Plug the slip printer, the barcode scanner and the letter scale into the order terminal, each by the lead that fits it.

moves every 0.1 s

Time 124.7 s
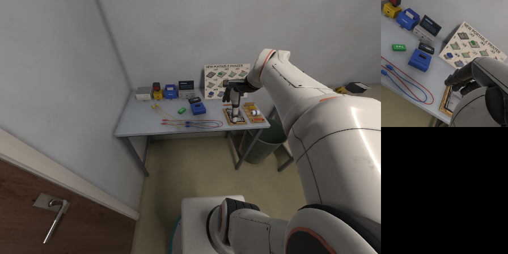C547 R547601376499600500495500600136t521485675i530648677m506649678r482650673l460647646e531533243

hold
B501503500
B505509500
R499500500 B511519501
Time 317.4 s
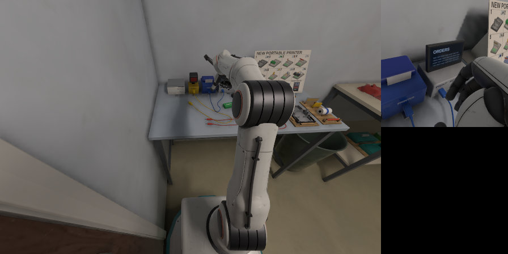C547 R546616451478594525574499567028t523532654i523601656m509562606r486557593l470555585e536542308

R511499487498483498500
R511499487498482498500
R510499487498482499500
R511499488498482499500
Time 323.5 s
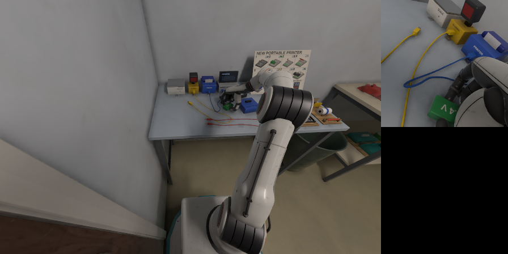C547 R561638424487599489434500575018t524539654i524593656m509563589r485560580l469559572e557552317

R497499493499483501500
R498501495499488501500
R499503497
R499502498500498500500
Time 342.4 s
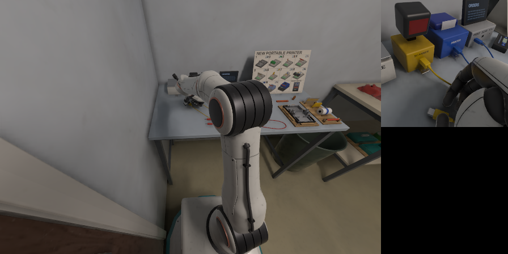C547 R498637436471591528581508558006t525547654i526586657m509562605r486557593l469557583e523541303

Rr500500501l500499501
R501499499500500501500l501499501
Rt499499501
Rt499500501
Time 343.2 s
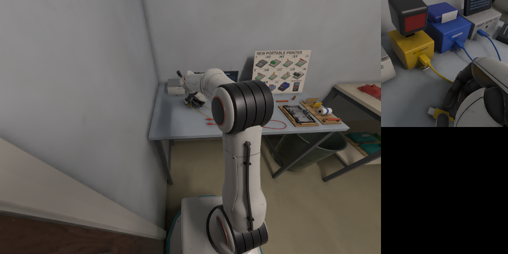C547 R498637436463590523580518558004t525548654i526585656m509562605r486557594l470556584e524541304

R500500499496500506500t500505498r500500496l501501496
R499499498498500503500t500504499m500500495r500500496l501501496
Rt500503500i500498499m500500495r500500496l501501496
Ri500498499m500500496r499500496
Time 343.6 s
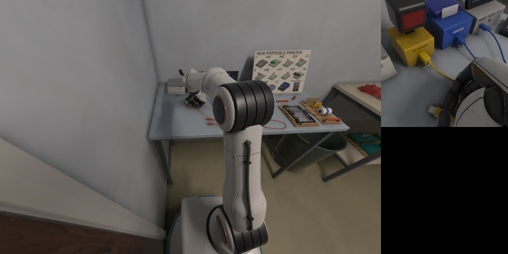C547 R497638436458589520579525557000t525553652i526580654m509561597r486557587l470557578e525542305

Rt500500501i500499501m500500496r499501496l500501497
R500499499t500498501m500501496r500501496l500501497
Rt500499501i500501501m500502498r500502498l500500499
Rm500501501r500502500
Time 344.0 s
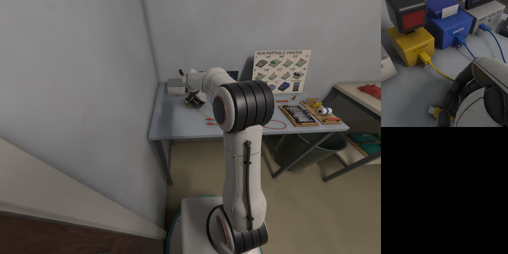C547 R497638436458589520579525557000t525553653i526580656m509562593r486558584l470558575e525542305

Ri500501500m500500503r499501501l500499502
Rt499497502i499503501m500499506r500499505l500499505
Rl500499504
Rt499497502
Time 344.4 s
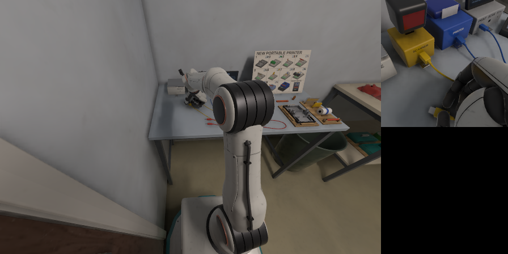C547 R497637436458589520579525557000t525552654i525583657m509561599r486558588l469556580e525542305

Rt499497502m500500503r500500503l501500502
Rm500500503l501500502
R501499499m500500503r500500503l500500502
Rm500500503r500500503l500500502
Rm500500503
Rm499501503r500499502l501499502
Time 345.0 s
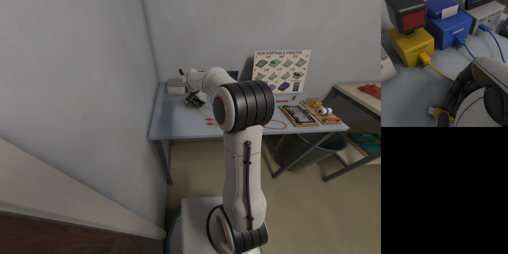C547 R497637436458589520579525557001t524550655i525583657m509561604r486558593l469556583e525542305

hold
R500500499m500501501
R499501499
R498502499
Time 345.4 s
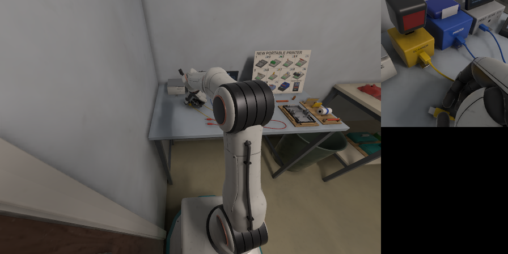C547 R497637436458589520579525557001t524550655i525584657m509562605r486557594l470555585e525542305

R497502498
R497502497501499499500
R498503497t499499501
R499505498501500498500
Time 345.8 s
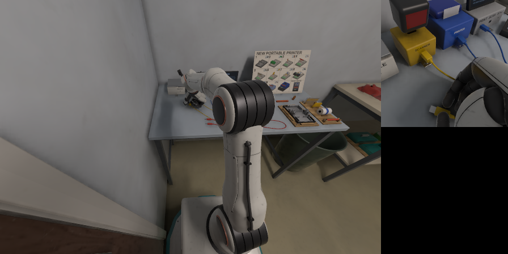C547 R496637435459589521578523558001t524550654i525583657m509562605r486557594l470555585e525541305

R499506499503500495500
R499506498505499493500
R500506496505497493500
R501505496504496495500t498497504
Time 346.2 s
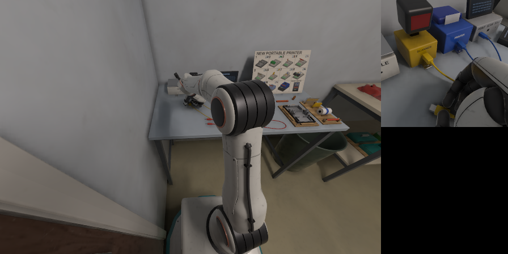C547 R496638435465590525579513560000t526553653i525583657m509562605r486557594l470555585e524541303

R501505497502497497500
Rt496495504
Rt496495504
hold
R501505498498501502500t495494504
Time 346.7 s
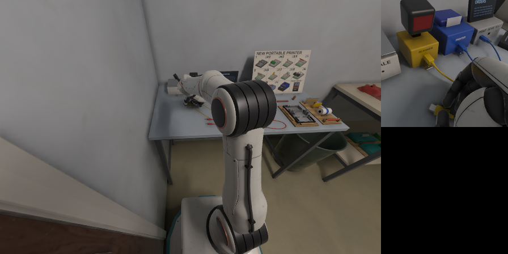C547 R497638435467591526577510563000t526553653i525583657m509562605r486557594l470555585e524540302

R500503499494503507500t495493505
R499502500492505510500t494493505
R499504500t495493504
R500505499499501501500t498498501
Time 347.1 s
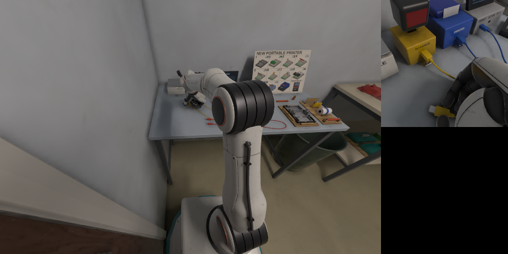C547 R496638435459589521579523557005t521546658i525583657m509562605r486557594l470555585e524542304

R500501498503500496500t502503498
R500499498505499494500t503504497
R500499498505496494500t503504497
R501500497504495495500i500499500
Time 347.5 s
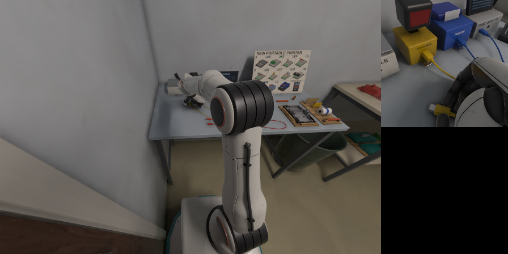C547 R496639435464590524579515559003t523549656i525584657m509562605r486557594l470555585e524541303

hold
R501499498501499499500t501502499
Rt501502499i501498499
hold
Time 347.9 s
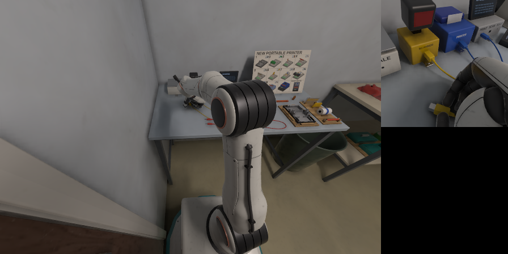C547 R496639434467591525577510563002t525550655i525584657m509562605r486557594l470555585e524540302

Rt500502499i500497499
Rt500503499
R501500499i500497499
R501501499
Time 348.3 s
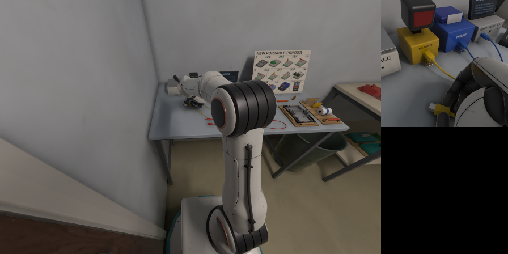C547 R496639434467591525577510563002t524550655i525584657m509562606r486557594l470555585e524540302

R501502500
R501503500i500497498
hold
Ri500497499
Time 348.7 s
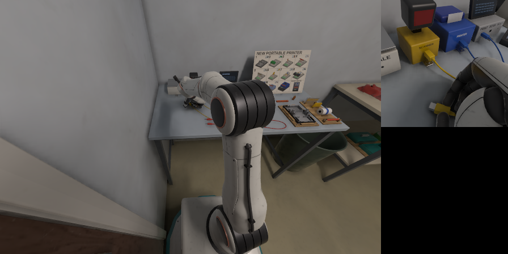C547 R496640434467591526577510563001t525550655i525583656m509562606r486557594l470555585e524541303

hold
Rt500504499
hold
R501500499
R501499499
R501498500i500496500
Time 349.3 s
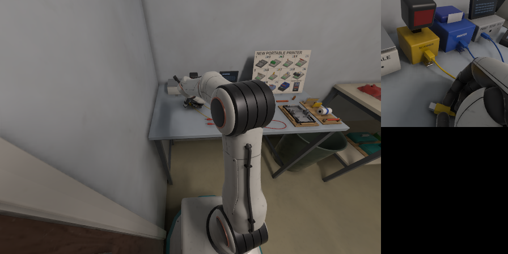C547 R496640434467591525577510563001t524550655i525583656m509562606r486557594l470555585e524541303

R501497500t500504499
hold
R500497499
R502489498500501500500i501496498
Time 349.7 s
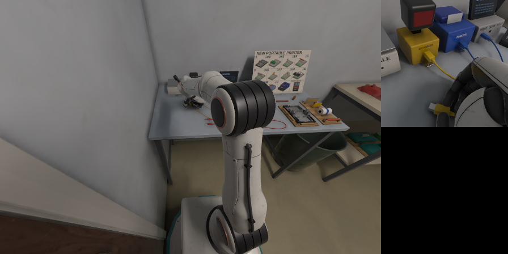C547 R496639435467591525577510563001t524550655i525583658m509562605r486557594l470555585e524541302

R504477497
R514466491500504500500i501495497
R526462485500509500500t501504499
R535463482500510500500
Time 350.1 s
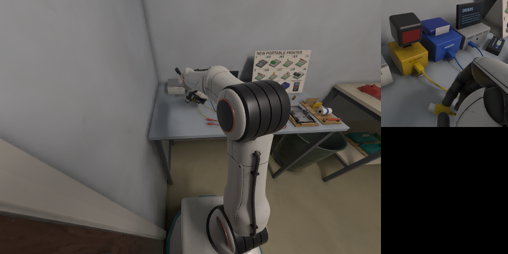C547 R502627431469591528581510557001t524550655i526583657m509562606r486557594l470555585e526537295

R539468483500510500500t501505498
R545473485500509500500
R548478486499508500500i500496497
R550479487499508500500
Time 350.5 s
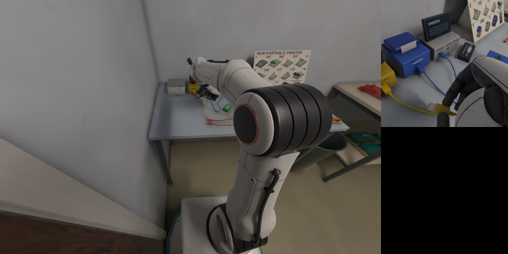C547 R521615425472590532588511546001t524550655i525583657m509562606r486557594l470555585e531533286

R548480488499507499500
R549484494499508499500
R551488501500510499500
R550496512500510499500
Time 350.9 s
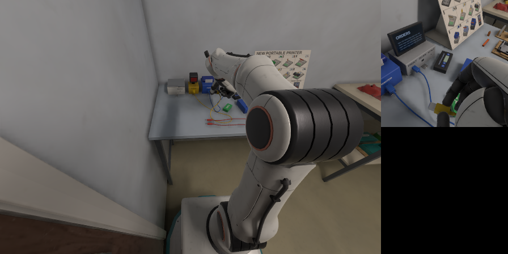C547 R542608423476591535593511535001t524551655i525583657m509562606r486557594l470555585e535533283

R549502521500511499500i501495497
R546507527500511499500
R544508529500511499500
R537512532500510499500i501494498
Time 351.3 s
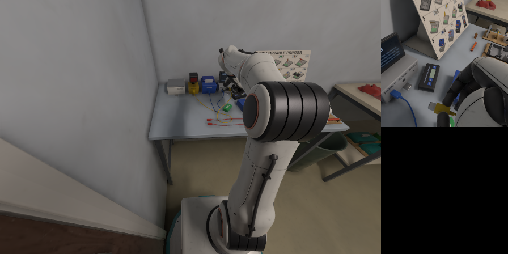C547 R562610434482591537597511520001t524551655i526583656m509562606r486557594l470555585e537537296

R530517537500510498500t500505498
R522523541499508497500
R515527542499507496500
R509528535500505497500
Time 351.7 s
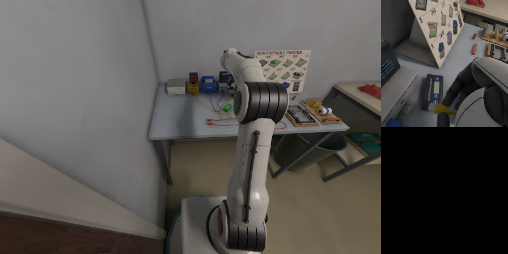C547 R573619451489592537599509508001t524551655i526583657m509562606r486557594l470555585e540549317

R504526525501503498500
R502525517
R500525512
R499517507
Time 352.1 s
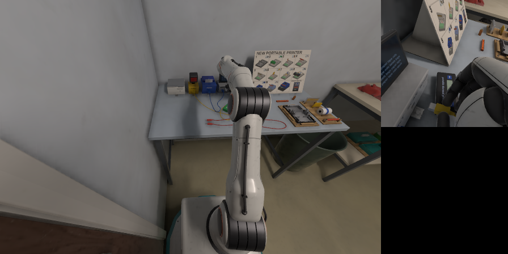C547 R574630459491593537600507505001t524551655i526583657m509562606r486557594l470555585e540557327

hold
hold
R500499499500500500500
hold
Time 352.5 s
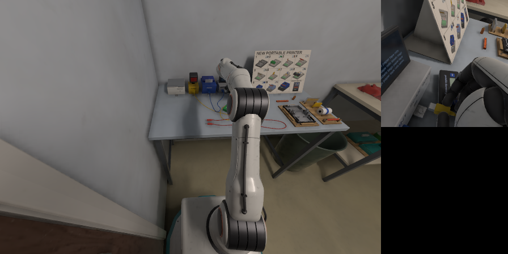C547 R574632460492592537600507505001t524551655i526583657m509562606r486557594l470555585e540558327

R500500500
R499502507500502499500
R497506516500504499500
R497507514
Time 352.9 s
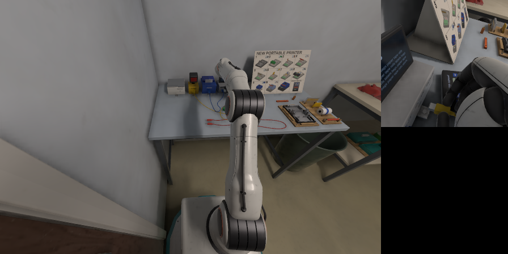C547 R574634463493593537600506502001t524551655i526583657m509562606r486557594l470555585e540563331

R499503506
hold
Rt501505498i500493497
hold
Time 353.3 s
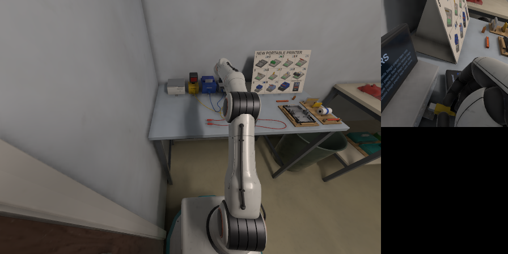C547 R573634465494593537600506502001t524551655i525583657m509562606r486557594l470555585e539565333

Rt501505497
R500498500
R499498501
R499498502i501494497
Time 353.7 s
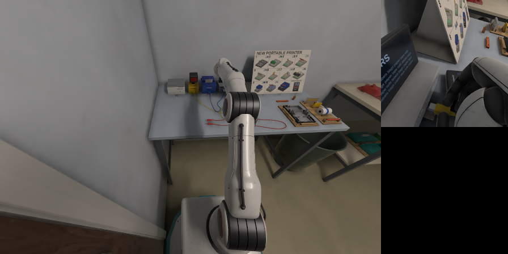C547 R573634465494593537600506502001t524550654i525583657m509562606r486557594l470555585e539565333

R499498503t501505498
R500499504
R500499504
R500500503
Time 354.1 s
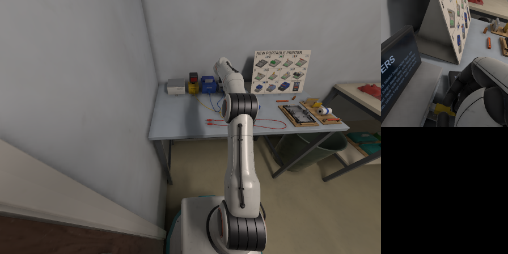C547 R573634467494593537600506502001t524550654i526583656m509562606r486557594l470555585e539567335

R500499502t501505499
hold
hold
hold
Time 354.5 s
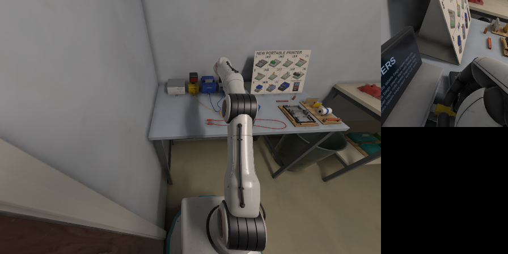C547 R573634468494593537600506502001t524550654i526583656m509562606r486557594l470555585e539568335

R498499501t502506499
R498499502
R498499503500500499500
R499500502
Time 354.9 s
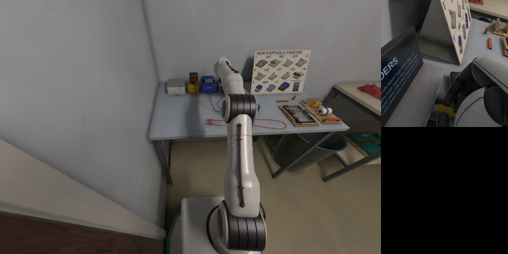C547 R573634469494593537600506502000t524551655i525583656m509562606r486557594l470555585e539569336

hold
R499500500
hold
R499500500500500500500
Rt502506497
hold
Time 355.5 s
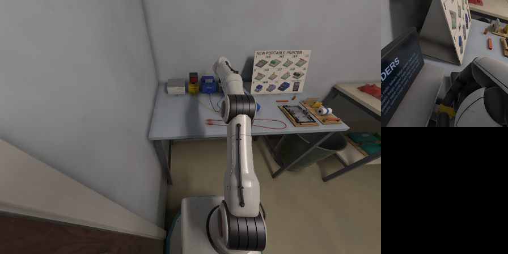C547 R573634469494593538600506501000t524551655i525583656m509562606r486557594l470555585e539569336

R499500499
hold
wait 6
Rt501505497
hold
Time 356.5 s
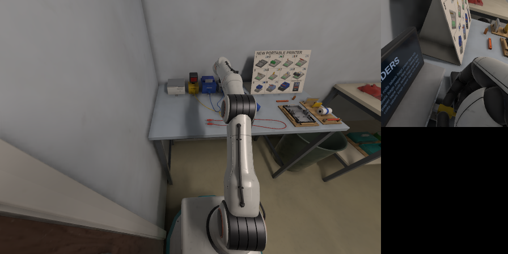C547 R573634469494593538600506501000t525551655i525583656m509562606r486557594l470555585e539569336

hold
hold
hold
Ri500494498
Rt500506498
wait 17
Ri501493498
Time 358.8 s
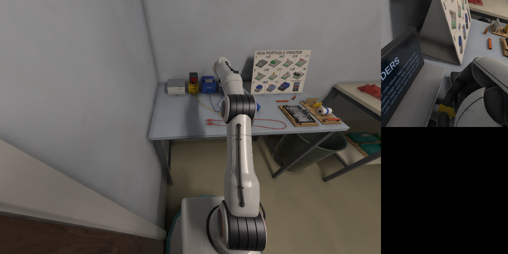C547 R573634469494593538600506501000t524551655i525583657m509562606r486557594l470555585e539569336

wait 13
Rt501505498
hold
Ri501494497
Rt500505498
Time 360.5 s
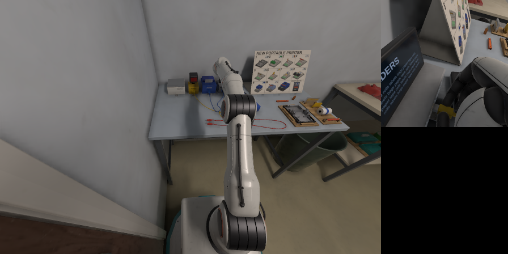C547 R573634469494593538600506501001t525550655i525583657m509562606r486557594l470555585e539569336

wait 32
Ri500495498
hold
hold
hold
hold
hold
hold
hold
hold
hold
hold
Rt501505498
hold
hold
hold
hold
hold
hold
hold
hold
hold
hold
hold
Ri501494498
hold
hold
hold
hold
hold
hold
hold
hold
hold
hold
hold
hold
hold
hold
Rt500504498
hold
hold
hold
hold
Rt500505498
hold
hold
hold
hold
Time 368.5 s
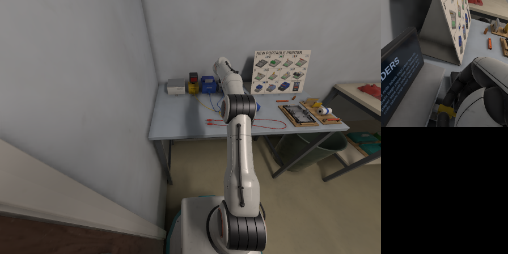C547 R573634469494593538600506501001t524550655i525583657m509562606r486557594l470555585e539569336

R500499495
R500498491
R501494488
R505490488500501500500
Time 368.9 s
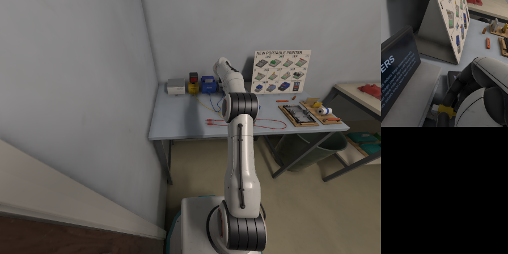C547 R573634467494592538600506502001t524550655i526583657m509562606r486557594l470555585e539565333

R516491492500505500500t501505498
R527496497500508500500
R533499499500510500500
R532500499500509500500
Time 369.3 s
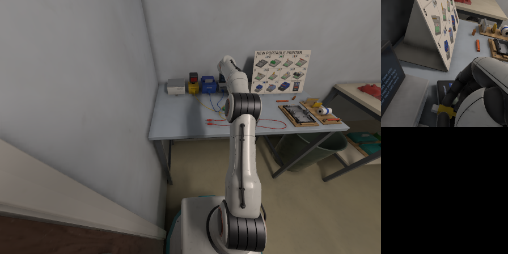C547 R581631464498592538600506493001t524550655i526583657m509562606r486557594l470555585e542568335

R523501499500507500500
R514503499500504500500
R506505499500502500500
R502505499
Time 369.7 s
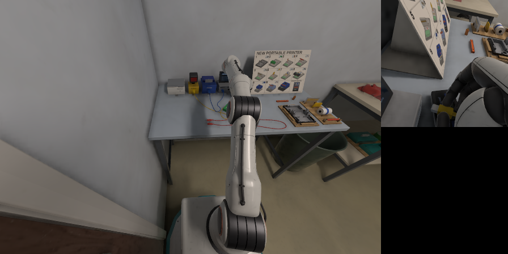C547 R590633464500592538599506484001t524550655i526583657m509562606r486557594l470555585e545572337

R500503499i500494497
R499501499500500499500
Rt501505498
hold
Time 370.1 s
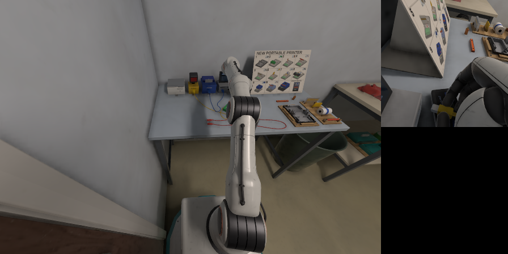C547 R590634464501593538599505484001t524550655i525583657m509562606r486557594l470555585e544572338

hold
hold
R500498499
R499498499
hold
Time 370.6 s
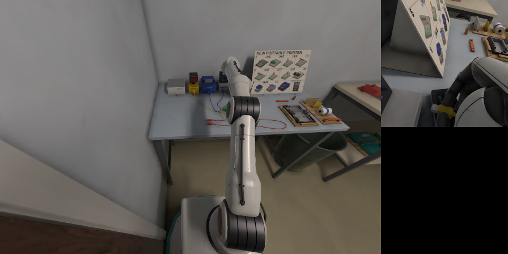C547 R590634464501593538599505484001t524550655i525583657m509562606r486557594l470555585e544572338

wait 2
R500500499i500495497
hold
R500501499
R500501499
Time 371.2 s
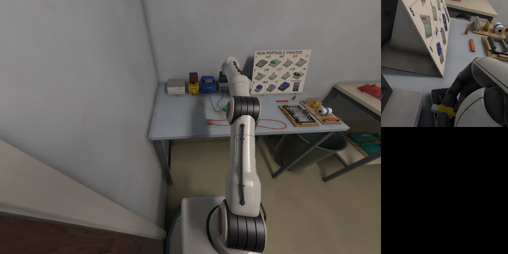C547 R590634464501593538599505484001t524550655i525583656m509562606r486557594l470555585e544572338

R500502499
R500502499
R500499499
Rt501506498
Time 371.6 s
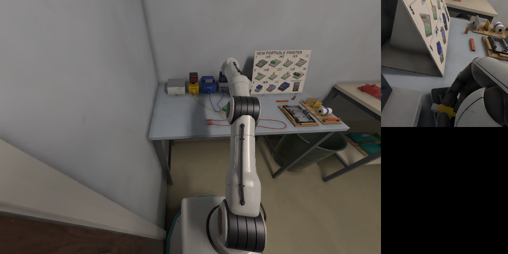C547 R590635464501592538599505484001t524550655i526583656m509562606r486557594l470555585e544572338

hold
hold
hold
hold
Rt501503498i500498498
